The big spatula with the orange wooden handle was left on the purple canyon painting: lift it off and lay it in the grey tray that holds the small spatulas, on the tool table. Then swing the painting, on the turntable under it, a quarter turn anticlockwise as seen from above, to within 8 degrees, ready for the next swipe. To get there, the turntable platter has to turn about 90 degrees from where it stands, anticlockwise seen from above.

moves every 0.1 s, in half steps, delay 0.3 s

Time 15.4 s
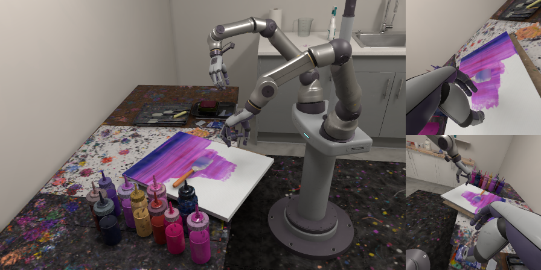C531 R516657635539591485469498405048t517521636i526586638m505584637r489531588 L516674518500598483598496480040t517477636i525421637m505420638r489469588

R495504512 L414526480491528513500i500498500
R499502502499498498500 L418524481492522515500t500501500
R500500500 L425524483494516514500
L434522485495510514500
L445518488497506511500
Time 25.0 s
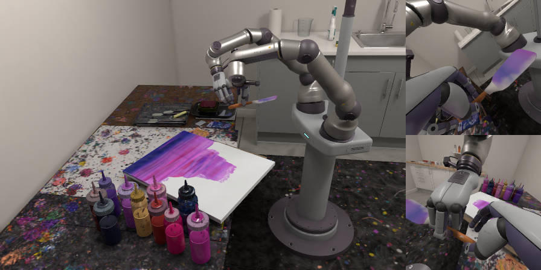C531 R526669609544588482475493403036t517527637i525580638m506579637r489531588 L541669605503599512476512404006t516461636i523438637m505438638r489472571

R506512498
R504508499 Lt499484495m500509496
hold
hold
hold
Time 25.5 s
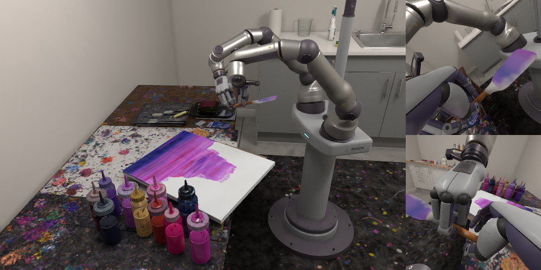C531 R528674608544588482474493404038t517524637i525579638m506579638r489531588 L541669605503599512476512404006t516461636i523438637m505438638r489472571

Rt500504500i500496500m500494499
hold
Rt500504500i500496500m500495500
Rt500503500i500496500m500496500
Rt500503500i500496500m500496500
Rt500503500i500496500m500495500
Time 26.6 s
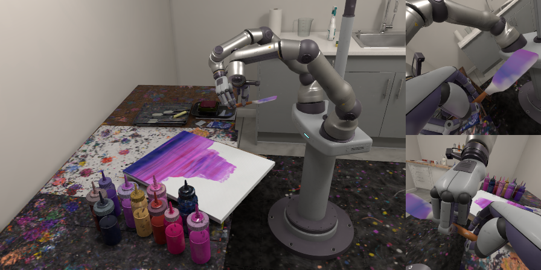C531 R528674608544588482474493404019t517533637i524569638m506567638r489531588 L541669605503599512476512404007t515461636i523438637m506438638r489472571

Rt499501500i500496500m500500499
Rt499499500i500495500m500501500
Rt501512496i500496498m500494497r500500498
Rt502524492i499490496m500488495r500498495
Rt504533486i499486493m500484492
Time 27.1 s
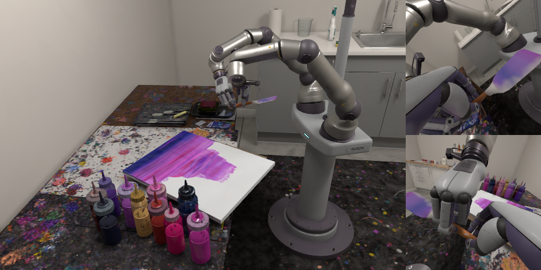C531 R528674608544588482474493404013t517535637i524564638m505564638r489531588 L541669605503599512476512404007t515462636i523439637m505438638r489472571

Rt503530487i499485494r500499495
Rt503530487m500484492r500499495
Rt503529488r500499495
Rr500499495
Rr500499495 Lt501483494m500509495
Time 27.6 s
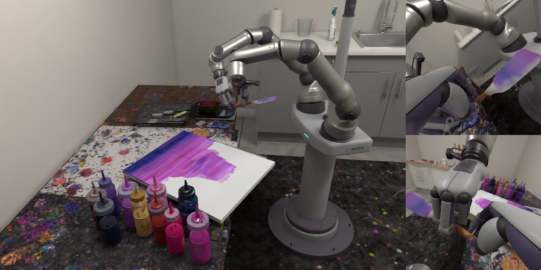C531 R528674608544588482474493404008t517539636i523563637m506562637r489529582 L541669605503599512476512404006t515461636i523439637m506439638r489472571

Rr500499495 Lt500492498i500503499m500504498
Rr500500495 Lt499500500i500499500m500500501
Lt500501500m500499500
Rr500501497 Lt500501500i500498500m500498500
Lt500502499i500498500m500498499
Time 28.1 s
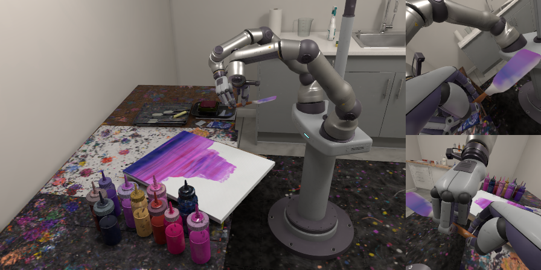C531 R528674608544588482474493404007t517539636i523563637m505561637r489527574 L541669605503599512476512404006t515462637i523439637m506439638r489472571

Lt500503500i500497500m500497500
Lt501508500i501491501m500489500r500500507
Lt502513500i501485501m500485500r500499510
Lt502516500i502481501m500482500r500499510
Lt501511500r500498510
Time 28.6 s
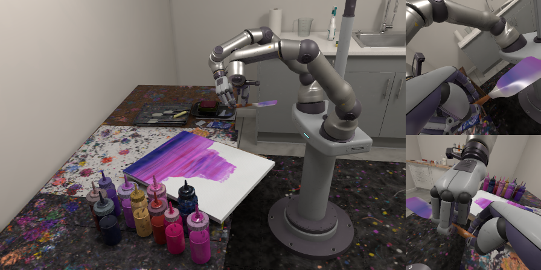C531 R528674608544588482474493404007t518539636i523563637m506561637r489528571 L541669605503599512476512404013t514465636i524436637m506435638r489472571

Lr500498508
hold
hold
hold
L500496500
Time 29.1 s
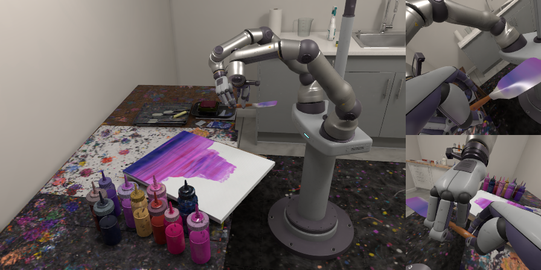C531 R528674608544588482474493404007t518539636i523563637m505561637r489528571 L541669605503599512476512404050t516482637i526415638m506415638r489470587

L502488499
L504476499
L506462498
L510454491
L514452477498496501500r500500501
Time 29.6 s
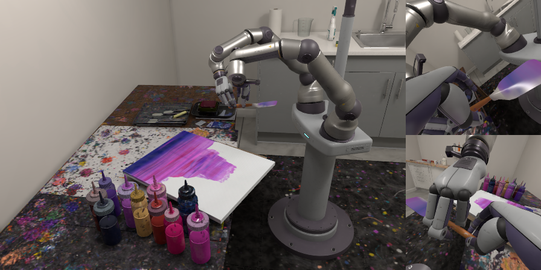C531 R528674608544588482474493404007t518539636i523563637m505561637r489528571 L541666605503599512476512404050t516482637i526415638m505415638r489469588

R499500502500502500500 L517462458496492501500
R496498507502506499500t501529487 L524474435494490500500
R488494516506512498500 L525488416492486500500
R480490526508520498500 L526498406492484502500
R471490537512530497500 L527506401494484502500
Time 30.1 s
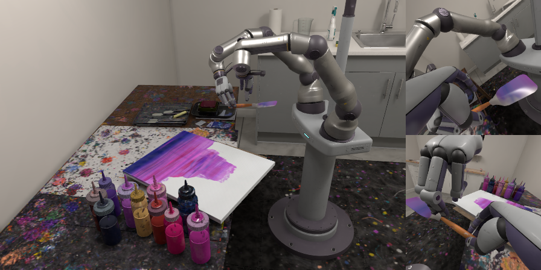C531 R528674609543588482472494404007t518539636i523563637m506561637r489528571 L545656596502600509481509402050t516482637i526415638m505415638r489469588

R462490550515540496500 L529508401494484500500
R454488560517548495500 L528512399496484499500
R448488568519554493500 L527518401498482499500
R445492571518558491500 L525526402498482501500
R445494573516560491500 L526534406500484500500
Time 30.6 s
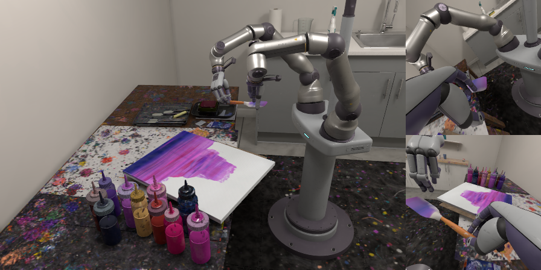C531 R519671620540589479444506417007t518539636i523563637m506561637r489528571 L553657570500600504496504400050t516482637i526415638m505415638r489469588

R444496574514562492500 L526542406504486499500
R447500571511562493500 L525546410504486501500
R449500570509562495500 L525550410506484500500
R449498570507562496500 L524552408506486500500
R450500568508562498500 L523552411509486502500
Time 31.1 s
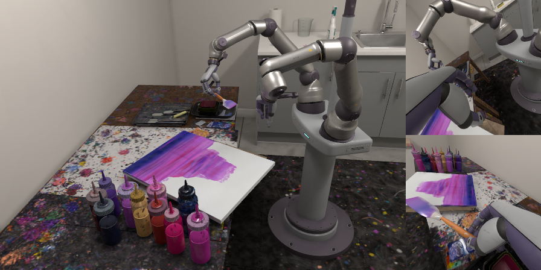C531 R502670641533589468408522467007t518539636i523563637m506561637r489528571 L560668541498600508513508401050t516482637i526415638m506415638r489469588

R452500567508564500500t500528488 L525552410511484501500
R454502565507562502500 L524550415511486501500
R453508563507562504500 L520546424509488502500
R456514560510562508500 L517534441507490502500
R458522557512564507500 L512524459504494501500
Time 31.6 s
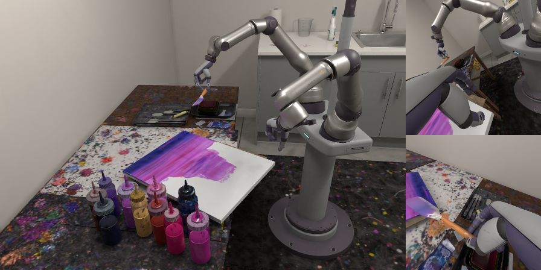C531 R489670657515591461405524518007t518539636i523563637m506561637r489528571 L566680520496599516525517405050t516482637i526415638m506415638r489469588

R458530557512564507500 L504512478
R455538556515562508500 L502506491500498500500
R457542555517562508500
R457546553519562507500 L500500500
R458548551518558505500
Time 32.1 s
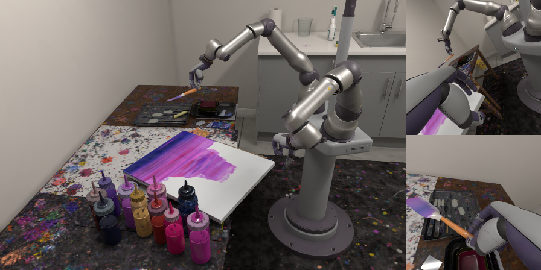C531 R477676673489595469430514570007t518539636i523563637m506561637r489528571 L568686511494598520530521407050t516482637i526415638m505415638r489469588

R460548544518554505500
R465544539518548503500
R471538531515538502500
R479528522511528501500
R487518514507518502500
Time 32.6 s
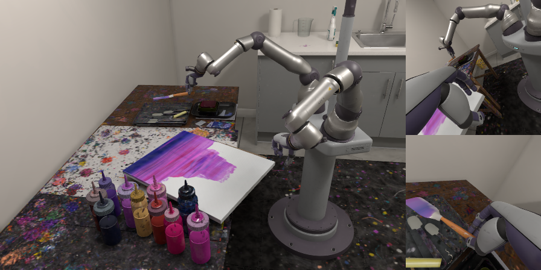C531 R465688687475597494473499596007t518539636i523563637m506561637r489528571 L568686511494598520530521407050t516482637i526415638m506415638r489469588

R494510508504510501500
hold
hold
R500500500
R500500500501500502500
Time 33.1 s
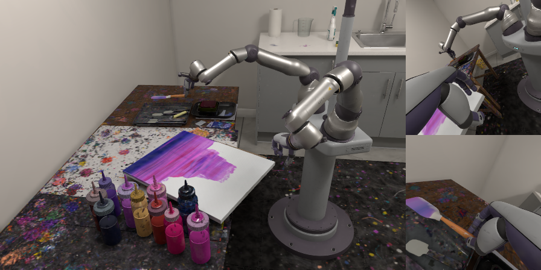C531 R462693691474597503488494599007t518539636i523563637m506561637r489528571 L568686511494598520530521407050t516482637i526415638m506415638r489469588

R500500500
hold
Rt499528488m500485491
R498502501500498500500 L500502500t500495500i500505500m500506500
R496508501501494498500 L500504500
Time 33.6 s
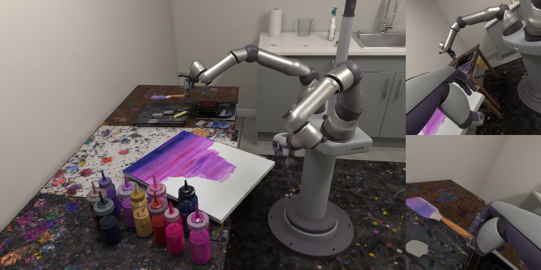C531 R462693691473596503489493599007t518539636i523563637m506561637r489528571 L568686511494598520530521407050t516482637i526415638m506415638r489469588

R494516502501490498500 L500510500i500505500m500506500
R490526501501486498500 L500516500t500496500i500505500m500506500
R485534500501486496500 L500522500i500505500m500506500
R483540498499488496500 L498528501t500497500i500505500m500506500
R482538497500492500500 L498530499t500496500i500505500m500506500
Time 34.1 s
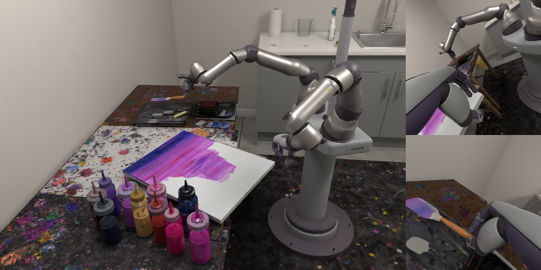C531 R461696691475597503481493598007t517539636i523563637m506561637r489528571 L568688511494598520530521407039t516477637i525421638m506423638r489469588

R485534498 L500528500t500496500i500505500m500506500
R489530497 L500528500t500496500i500505500m500506500
R491522498 L500528500t500496500i500505500m500506500
R494514500 L500528500t500496500i500505500m500506500
R496508499 L498524501t500496500i500505500m500506500
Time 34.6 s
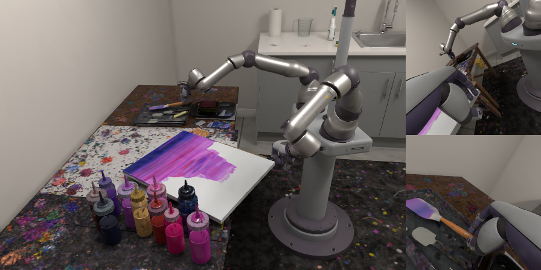C531 R457706691477597501475493597007t517539636i523563637m506561637r489528571 L568696511494598520530521407024t517472637i524429638m505432638r489469588

R498504499 L496520499t500495500i500505500m500506500
L493518496t500495500i500505500m500506500
L490512494t500495500i500505500
L488506493t500495500i500505500
R500504500 L486504494t500495500i500505500
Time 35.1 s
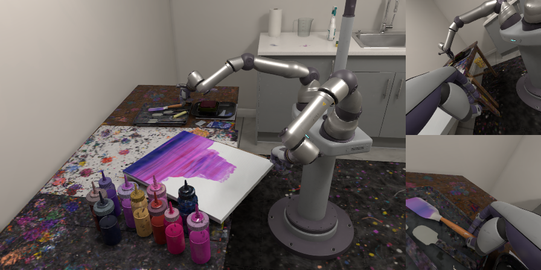C531 R456708691476597501476493597007t517539636i523563637m506561637r489528571 L567702510494598520530521407009t517465637i523437638m505442638r489469588

L483504492t500495500
L484502494t500495500
L486502494t500495500
L488502495t500495500
L493502496t500495498i500503498m500503498r500500499
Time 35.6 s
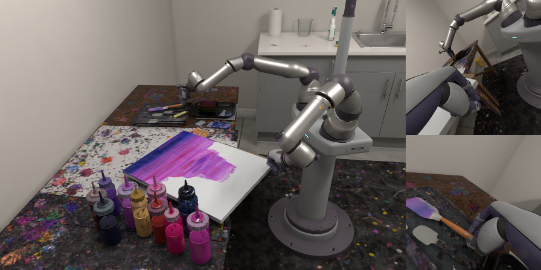C531 R456708691476597501476493597007t517539636i523563637m505561637r489528571 L563703508494598520530521407000t517458637i523443638m505444638r489469588

L496500499t501489496i499507498m500506497r500501495
Lt500496498i500504499m500502499
Lt500497499i500503499r500501495
Lr500501495
Lr500501495
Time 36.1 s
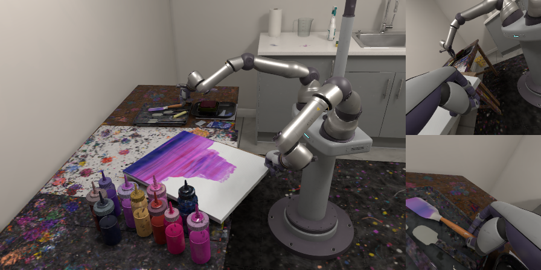C531 R456708691476597501476493597007t517539636i523563637m505561637r489528571 L562703508494598520530521407000t517455636i523443638m506446637r489470585

R499504498499500498500t499515495i500493497m500492496
R499500498t500501500i500501500m500501500
Rt500499500
Rt500499500i500501500m500501500
R500502500t500499500i500502500m500501500 L501500502
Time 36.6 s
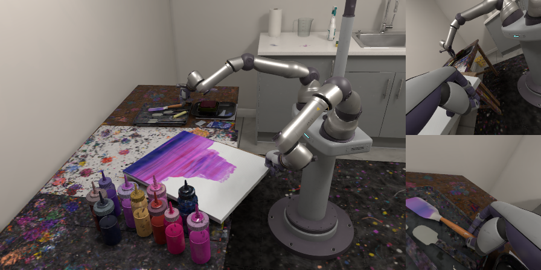C531 R456708691477597501475493597009t517538636i524564637m505562637r489528571 L562703508494598520530521407000t517455637i523443638m505446637r489471579

Rt500498500i500502500m500502500 L502500506
Rt499492499i501509500m500510499r500500507 L503500512
Rt499489499i501511500m500514499r500501510 L505500519
R501496502t499492500i501508500m500510500r500501510 L507500527
R502490501t500497501m500504501r500502510 L508500537
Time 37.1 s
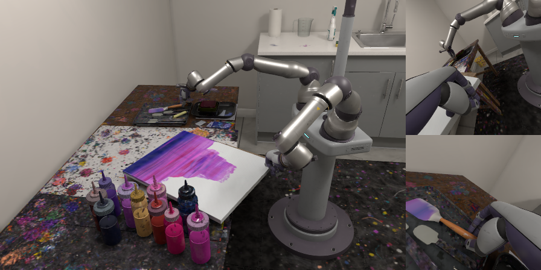C531 R456708690477597501475493597019t517533637i524568637m505567637r489528572 L562703509494598520530521407000t517455637i523443638m505446637r489471579

R507482502m500500501r500502507 L508500545
R511472501r500501505 L507498554
R518458503t500501500 L505500563
R522450506 L504500565t500497499i500502499
R530442510r500500501 L502500566
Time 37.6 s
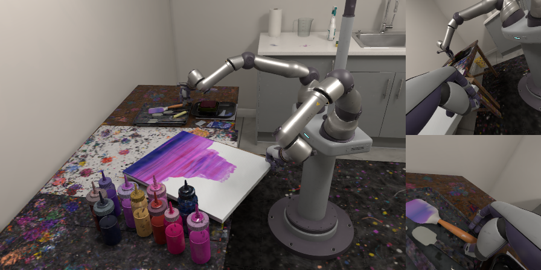C531 R457704691477597501476493597035t516526637i525576638m506577638r489530587 L564703520494598520530521407000t517455637i523443638m506446637r489471579

R538436510 L499500565
R545432513 L496498561i500503499
R550430515 L493498558
R550430515 L491500557
R545438513 L490500553
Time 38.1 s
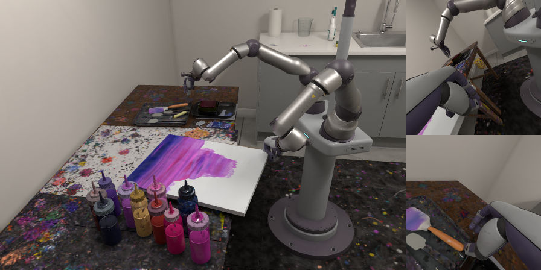C531 R466688693476597501475493597034t516526637i525576638m505577638r489530588 L564704537494598520530521407000t517455637i523443638m505446637r489471579

R536452511 L488500553
R525468508 L487500549
R513484503 L484500546
R504494501 L485498544
L484500540
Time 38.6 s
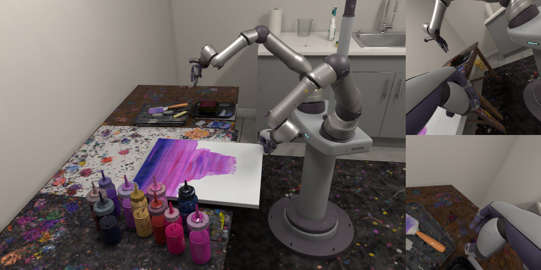C531 R477674697477597501475493597034t516526637i525576638m506577638r489530588 L561704552494598520530521407000t517455637i523443638m506446637r489471579

L483500536
L483500536
L484500533
L485500529
L484500525
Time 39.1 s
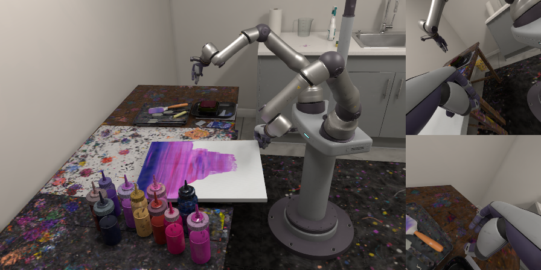C531 R477673697477597501476493597034t516526637i525576638m505577638r489530588 L556703562494598520530521407000t517455637i523443638m506446637r489471579

L486500525
L487500522
L487500520
L488500518
L490498515
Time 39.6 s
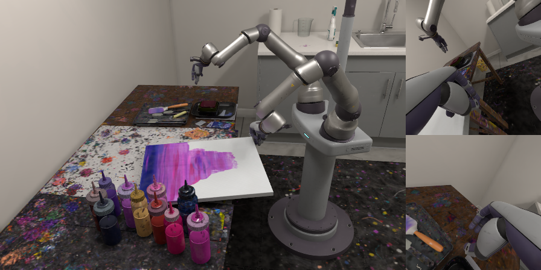C531 R477673697477597501476493597034t516526637i525576638m505577638r489530588 L553704570494598520530521407000t517455637i523443638m505446637r489471579

L489498513
L491500511
L494500508
L498496507
L501490504
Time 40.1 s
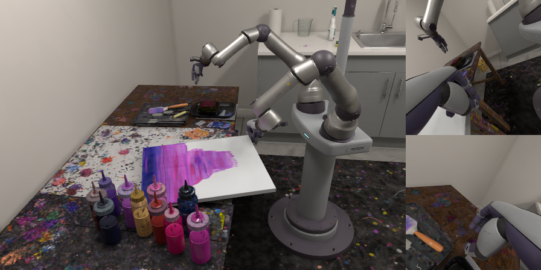C531 R477673697477597501476493597034t516526637i525576638m506577638r489530588 L550703574494598520530521407000t517455637i523443638m506446637r489471579

L504478501
L507466496
L502460485501494502500
L493458469501488502500
L479464448501480502500
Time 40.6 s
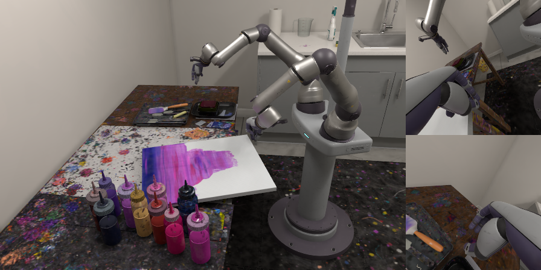C531 R477673697477597501475493597034t516526637i525576638m506577638r489530588 L550699574494598520530521407000t517455637i523443638m506446637r489471579

L466476429501474502500
L455484413501468502500
L452490408501466502500
L451494406499466502500
L450498408499466504500
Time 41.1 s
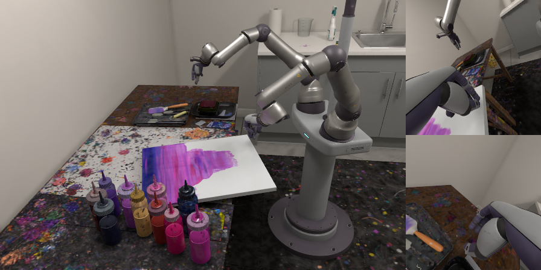C531 R477673697477597501475493597034t516526637i525576638m506577638r489530588 L543691559488598519548522415000t517455637i523443638m505446637r489471579

L449500404499464504500
L449502404499464502500
L449500406499464502500
L452500408499466504500
L451500406497466505500
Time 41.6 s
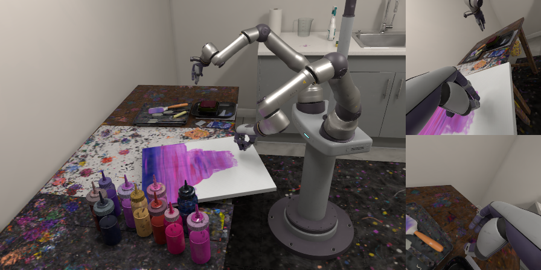C531 R477673697477597501475493597034t516526637i525576638m505577638r489530588 L529690533481597514572523435000t517455637i523443638m506446637r489471579

L449502404497464503500
L448500409497464503500
L447500407497464505500
L448500409497466505500
L449502406497466503500
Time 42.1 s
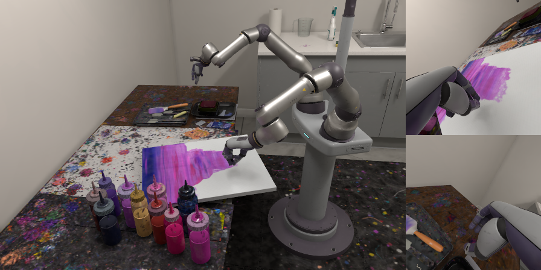C531 R477673697477597501475493597034t516526637i525576638m506577638r489530588 L516690507476597505589524461000t517455637i523443638m506446637r489471579

L447504407497464503500
L448508409497464503500
L449514414497468503500
L455520425495472504500
L461526442497478503500
